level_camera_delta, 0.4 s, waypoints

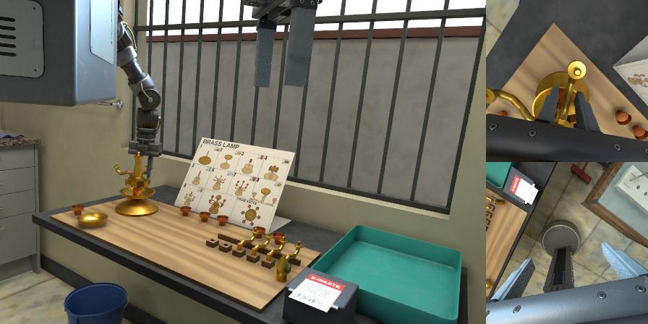R 38 -29 426, 0 100 0, 23 0 -97, 110. L -345 305 1269, -2 100 1, 100 2 -4, 26. Camera 437, 1 18 98, 100 -8 0

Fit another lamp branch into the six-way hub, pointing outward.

R500500500500500500500 L507448496500501500500
